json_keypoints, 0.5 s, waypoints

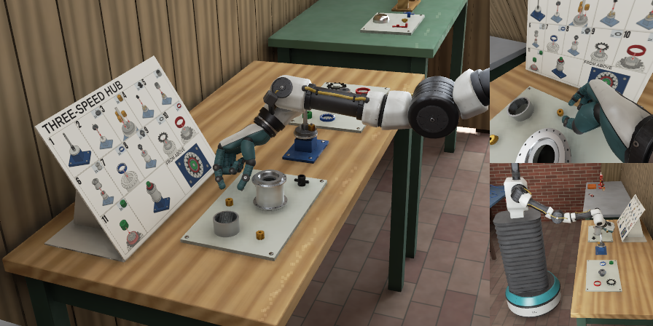R 713 -239 44, 5 60 -80, 100 -9 0, 14, tips 15 27 124, 15 67 125, 7 44 74, -10 40 66, -21 39 60. Base. Camera 428 1012 735, 18 -88 -45, -98 -17 -6
{"arm": {"points": [706.6, -311.6, 139.9, 696.1, -237.8, 44.4, 729.6, -240.7, 44.4], "thumb": [15.3, 26.9, 124.3], "index": [15.3, 67.3, 125.3], "middle": [6.5, 43.6, 74.0], "ring": [-9.9, 40.3, 65.7], "little": [-21.4, 38.9, 59.5]}, "base": [0.0, 0.0, 0.000]}

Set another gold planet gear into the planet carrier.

{"arm": {"points": [709.2, -287.0, 119.8, 699.1, -213.7, 23.9, 732.2, -216.5, 24.0], "thumb": [15.2, 27.0, 124.3], "index": [14.9, 67.4, 124.9], "middle": [5.7, 43.2, 73.6], "ring": [-9.9, 40.3, 65.3], "little": [-21.4, 39.4, 59.7]}, "base": [-0.1, -0.1, 0.000]}
